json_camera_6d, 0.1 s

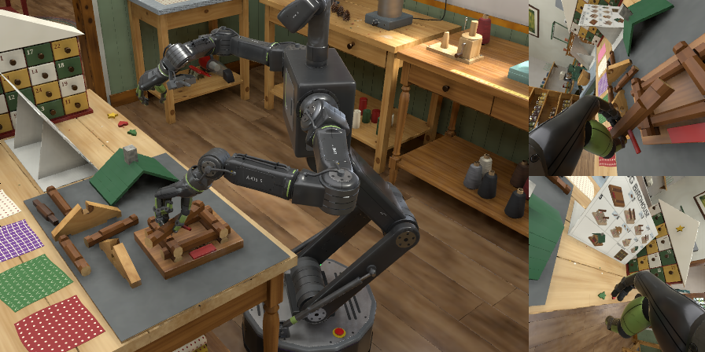R -381 -260 2001, -1 56 83, -100 2 -3, 35, tips 15 22 124, 23 72 125, 7 72 126, -10 40 66, -22 39 59. L -238 124 1471, -22 95 22, 83 30 -46, 20, tips 15 -30 124, 23 -65 125, 7 -65 125, -10 -43 56, -22 -42 51. Base. Camera 1049, 0 -84 -54
{"right": {"position": [-0.381, -0.260, 2.001], "rotation": [0.035, 0.831, -0.555, -0.999, 0.022, -0.031], "gripper": 0.035, "thumb": [0.015, 0.022, 0.124], "index": [0.023, 0.072, 0.125], "middle": [0.007, 0.072, 0.126], "ring": [-0.010, 0.040, 0.066], "little": [-0.022, 0.039, 0.059]}, "left": {"position": [-0.238, 0.124, 1.471], "rotation": [0.508, -0.086, 0.857, 0.834, 0.298, -0.465], "gripper": 0.020, "thumb": [0.015, -0.030, 0.124], "index": [0.023, -0.065, 0.125], "middle": [0.007, -0.065, 0.125], "ring": [-0.010, -0.043, 0.056], "little": [-0.022, -0.042, 0.051]}, "base": [0.000, 0.000, 0.000]}

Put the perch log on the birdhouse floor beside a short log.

{"right": {"position": [-0.381, -0.260, 2.001], "rotation": [0.035, 0.830, -0.557, -0.999, 0.022, -0.031], "gripper": 0.036, "thumb": [0.015, 0.022, 0.124], "index": [0.024, 0.073, 0.125], "middle": [0.007, 0.072, 0.126], "ring": [-0.010, 0.040, 0.065], "little": [-0.021, 0.040, 0.059]}, "left": {"position": [-0.225, 0.119, 1.485], "rotation": [0.604, -0.054, 0.795, 0.755, 0.359, -0.549], "gripper": 0.005, "thumb": [0.018, -0.054, 0.114], "index": [0.022, -0.052, 0.121], "middle": [0.006, -0.052, 0.120], "ring": [-0.010, -0.044, 0.056], "little": [-0.022, -0.042, 0.050]}, "base": [0.000, 0.000, 0.000]}
